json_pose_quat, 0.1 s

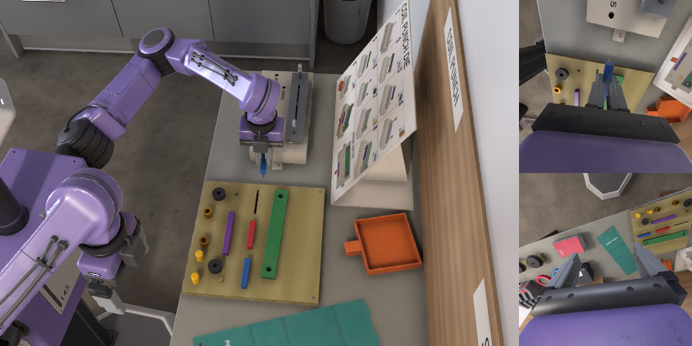R 346 -101 354, 0 1 -100, 1 100 1, 94. L 451 345 104, 0 0 -100, 99 11 0, 12. Base. Camera 677 -423 1148, -18 56 -81, 97 23 -6
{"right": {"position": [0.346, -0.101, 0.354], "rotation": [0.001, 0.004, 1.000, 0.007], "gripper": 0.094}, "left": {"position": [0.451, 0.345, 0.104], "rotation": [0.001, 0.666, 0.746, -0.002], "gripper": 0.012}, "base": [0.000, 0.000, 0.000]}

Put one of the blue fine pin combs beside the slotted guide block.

{"left": {"position": [0.465, 0.418, 0.132], "rotation": [0.000, 0.666, 0.746, -0.001], "gripper": 0.000}}
